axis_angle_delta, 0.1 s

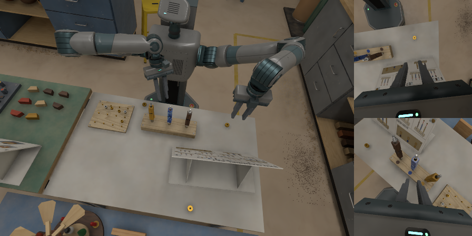R 423 7 999, 33 22 -92, 54 -84 0, 26. L 524 359 1085, 0 0 -100, -1 100 0, 36. Base. Camera 997 110 1756, -52 -2 -85, -15 99 7

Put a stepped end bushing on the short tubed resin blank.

right position: -1.2 -7.4 -2.0; rotation: -0.07 0.05 1.00 7.3
left position: 0.0 0.0 0.0; rotation: 0.82 0.55 -0.14 0.1
base: 0.0 0.0 0.0
